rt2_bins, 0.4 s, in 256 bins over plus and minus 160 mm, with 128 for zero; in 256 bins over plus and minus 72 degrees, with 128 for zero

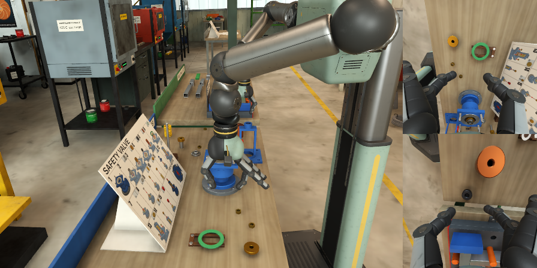R 264 -434 881, -1 0 -100, 100 0 -1, 54, tips 0 -37 145, 23 102 129, 0 35 146, -23 103 129. L 481 362 974, 0 0 -100, 99 -17 0, 51, tips 0 35 145, 23 -103 129, 0 -34 147, -23 -100 131. Base. Camera 586 1058 1434, -6 -91 -40, -100 8 -4

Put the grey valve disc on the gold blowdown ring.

0 123 132 101 128 128 127 146 128 128 128 128 128 128 128 128 128 128 128 128 128 128 128 128 128 128 150 128 128 128 128 128 128 128 128 128 128 128 128 128 128 128
